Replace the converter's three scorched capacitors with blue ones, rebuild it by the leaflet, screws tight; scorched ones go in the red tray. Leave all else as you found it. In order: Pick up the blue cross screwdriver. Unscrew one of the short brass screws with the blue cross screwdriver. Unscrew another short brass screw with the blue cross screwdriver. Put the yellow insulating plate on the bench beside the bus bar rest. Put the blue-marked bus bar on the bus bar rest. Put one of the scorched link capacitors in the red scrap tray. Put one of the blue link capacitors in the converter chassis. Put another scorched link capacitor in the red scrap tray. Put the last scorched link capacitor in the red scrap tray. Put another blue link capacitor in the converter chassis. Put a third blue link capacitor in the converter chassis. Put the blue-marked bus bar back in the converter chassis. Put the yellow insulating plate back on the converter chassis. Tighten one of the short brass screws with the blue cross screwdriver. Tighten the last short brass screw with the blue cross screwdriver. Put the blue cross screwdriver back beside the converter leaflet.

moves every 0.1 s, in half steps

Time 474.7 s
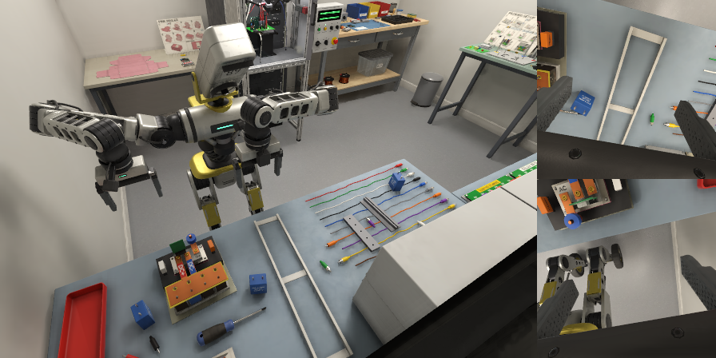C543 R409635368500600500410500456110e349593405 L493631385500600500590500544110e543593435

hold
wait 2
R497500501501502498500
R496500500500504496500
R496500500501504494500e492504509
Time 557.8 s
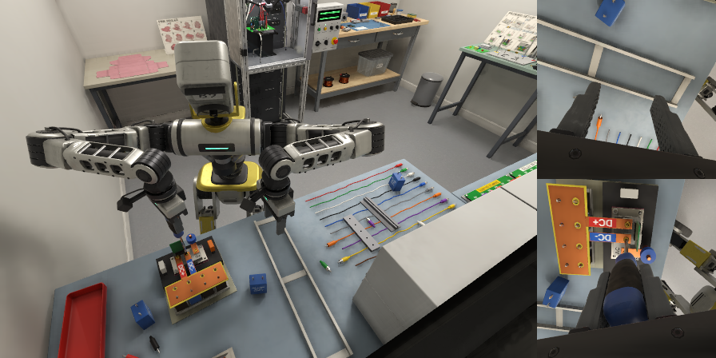C543 R437645354500600500422500562029e368595374 L504644355500600500452500588055e566598391

R498504499500380500500
R498504499500380500500e499524490
R498504499500382500500
R498504499500382500500
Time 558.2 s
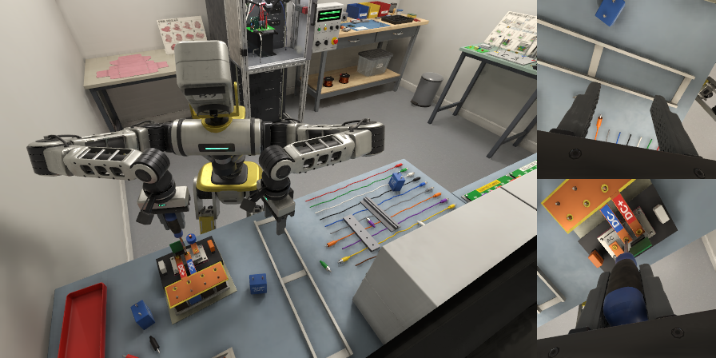C543 R436645354500600500403500478029e367600372 L504644355500600500452500588055e566598391

R498504499502382501500e501522491
R499504497502390501500
R500504500500432500500
R500504500500476500500
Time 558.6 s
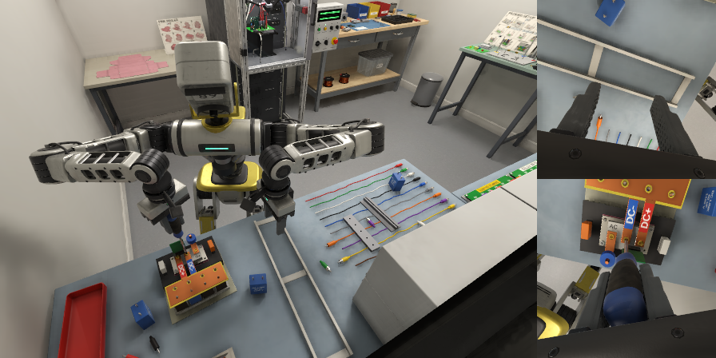C543 R436645353500600500440500420029e367604370 L504644355500600500452500588055e566598391

hold
hold
R500498500 L485506493500500500506
R500490500 L469512486500500500512
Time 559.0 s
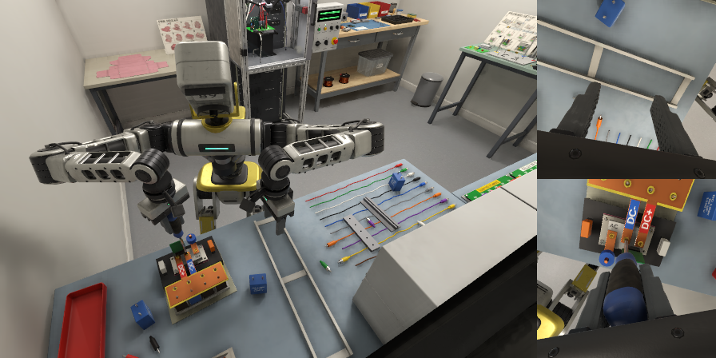C543 R436645354500600500444500417029e368604370 L503644354500600500452500588056e565598390

R498476499500502500500 L447522475
R499460502500508500500 L428530468500500500505
R499442502500518500500 L415536463
R496428502500528500500 L410536460499500502506
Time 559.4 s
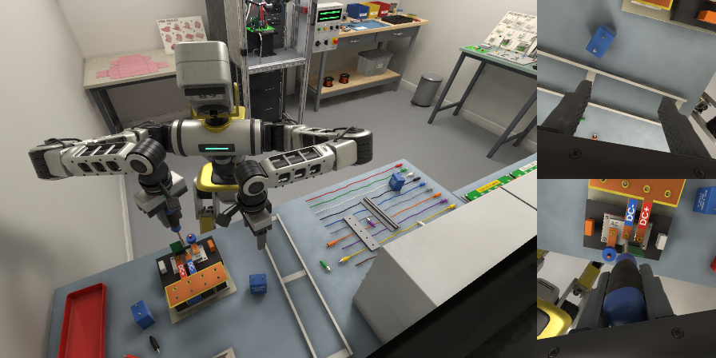C543 R436637354500600500438500422029e369600371 L488650348501600500452500588072e553598379

R489422507500538500500e499448525 L408538459
R479426515500546500500e488438539 L408538459500500500506
R459446529500548500500e468456546 L408538459
R443470540500548500500e449474553 L408538459
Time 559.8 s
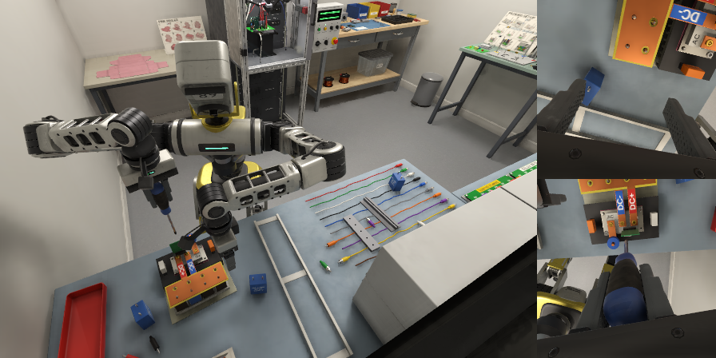C543 R431622357500600500416500446029e366589379 L468659339501600501452499588084e533600368

R432492550500548500500e434490559 L412536461
R431504552500546500500e434506556 L419532463
R441520544500544500500e443518545 L439524473
R458534531502540501500e454522533 L462516482497500501503
